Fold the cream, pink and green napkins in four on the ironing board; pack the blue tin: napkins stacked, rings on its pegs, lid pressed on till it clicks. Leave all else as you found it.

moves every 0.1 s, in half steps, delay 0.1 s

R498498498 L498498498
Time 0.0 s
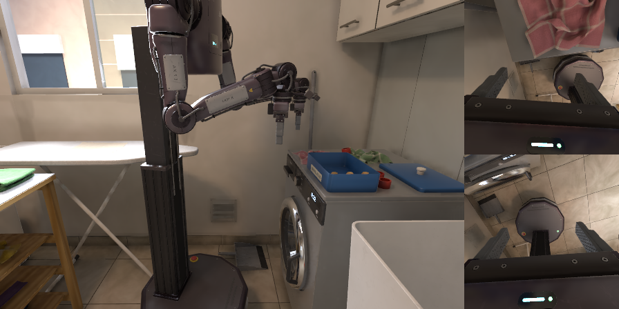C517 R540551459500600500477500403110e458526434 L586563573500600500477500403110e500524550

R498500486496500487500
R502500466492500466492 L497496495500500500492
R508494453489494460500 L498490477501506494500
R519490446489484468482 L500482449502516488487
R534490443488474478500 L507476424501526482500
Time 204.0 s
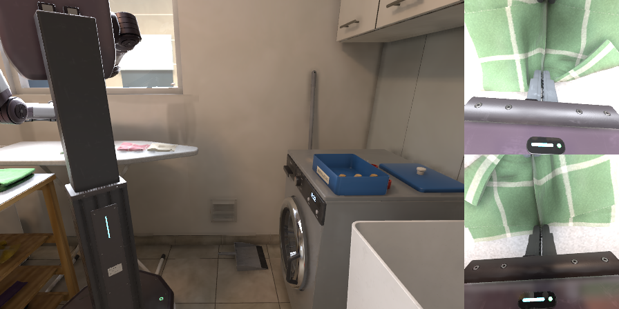C517 R302592591500598482400500495002e352485561 L304591564499598518600500504002e306525464

R507452493504500501500 L500454498500502502500
R507446495511500506500 L500450500503504507500
R505452495516500511500e579486550 L502454498506506513500
R500452498520500514500e573492537 L500456498506506515500
R498448498526498515500 L498450498505508517500
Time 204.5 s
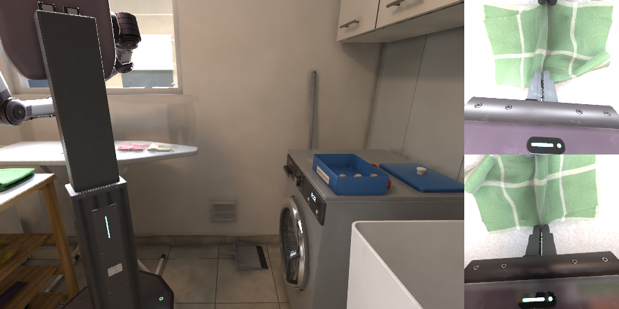C517 R303582591496599490400496495002e368479575 L305582564495598520600505501002e305525462

R499442496530498517500 L496442499507512519500
R499442496529502519500 L491444505509514522500
R500450498527506519500 L486452510509516522500
R502460498517522517500 L485462516507526517500
R504468499507540517500 L482468521504538515500
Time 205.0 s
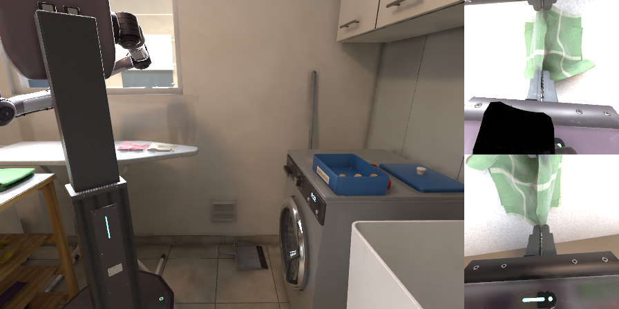C517 R303568591480597516402481494002e387474582 L303568565479594528597524491002e296524462

R506476501501548516500 L478474525502544512500
R506480501499548516500 L475478526502544512500
R506482501499548516500 L475482528502544512500
R508484501499548516500 L473482530502544512500e478482525
R508484503499550516500 L475482530502544511500e475480526
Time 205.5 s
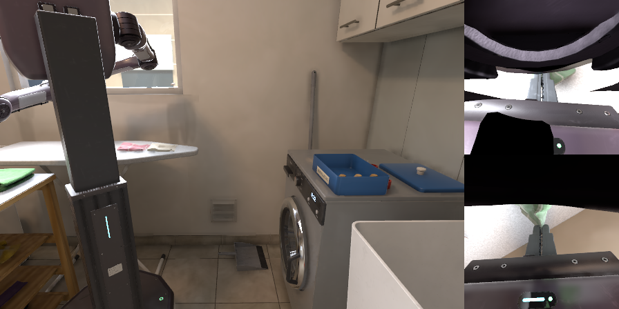C517 R305561592475593528412466533002e394476582 L297561573480590538582536456002e292521465

R506484503499550516500 L475484530502544511500
R508486501500550514500 L475486530502544512500
R508484501499550516500 L473484530502544512500
R508484501501548516500e490502498 L473484528502544511500
R510484502501548516500e488494502 L475484528502544511500
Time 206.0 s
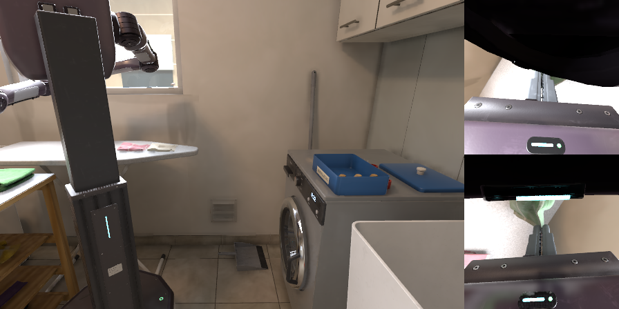C517 R307557594477589539443455569002e395479581 L290557582488588546552545428002e285516471

R510482502499550516500 L475484528504544513500
R510486502500548514500 L475484526504542513500
R506490501500532510500 L483488515501526508500
hold
hold
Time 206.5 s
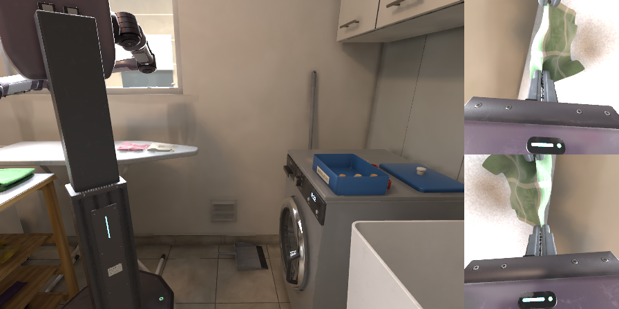C517 R309554595483586547482450585002e393480581 L283554589497586550518550415002e278508477

hold
hold
hold
L497500495
R501496496 L497500495
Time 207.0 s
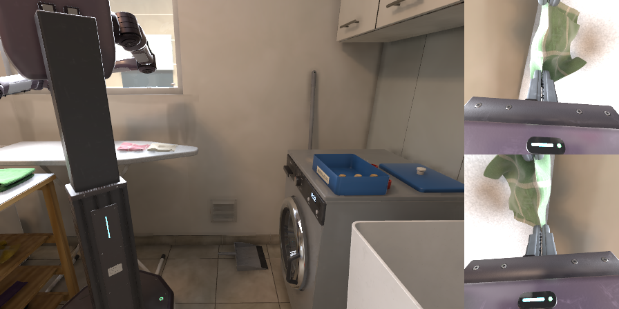C517 R309553595483586547482450585002e393480581 L283553589496587550518550415002e278508477

hold
L499498494
hold
hold
hold
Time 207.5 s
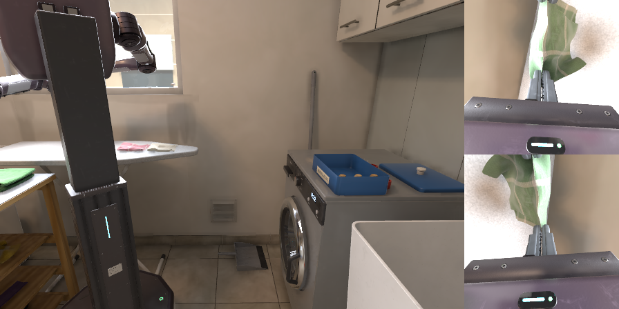C517 R309553595483586547482450585002e393480581 L283554589497586550518550415002e278508476

L500498498
hold
hold
R499498496e502532488
Re506560475
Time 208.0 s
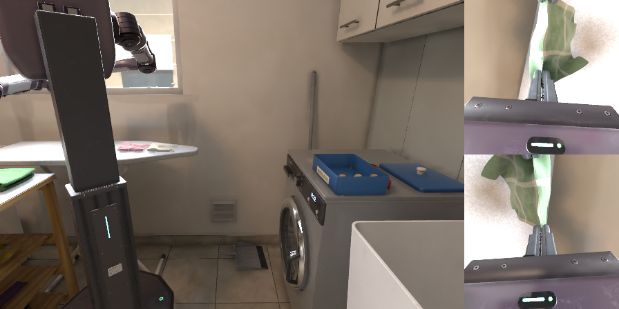C517 R309553595483586547482450585002e393480581 L283554589497587550518550415002e278508476

Re507568469
Re506564466
Re502562462
Re499560457
Re497560455
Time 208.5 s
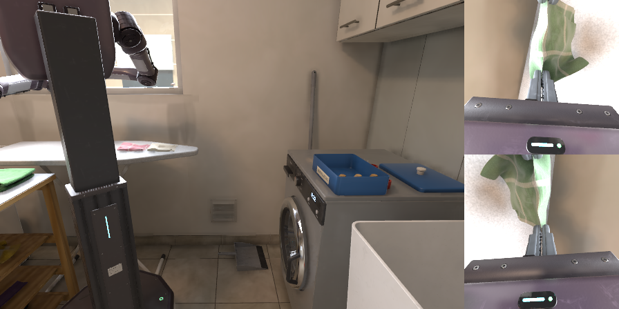C517 R309553595483586547482450585002e395497573 L283554589496586550518550415002e278508476

Re494556450
Re494552448
Re494548448
Re498542453
Re501532458
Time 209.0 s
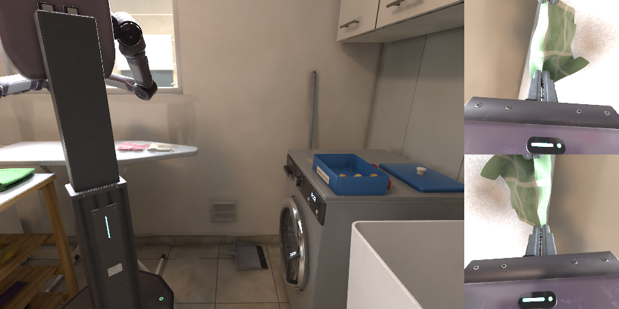C517 R309554595483587547482450585002e395512558 L283554589497587550518550415002e278508476

Re506524465
Re511518471
Re514514478
Re513510482
Re513508486
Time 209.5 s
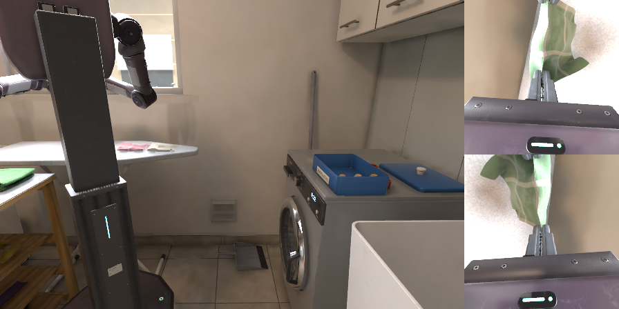C517 R309553595483587547482450585002e397520547 L283554589497586550518550415002e278508477

Re512506488
Re512504488
hold
R502498498e507502497
hold
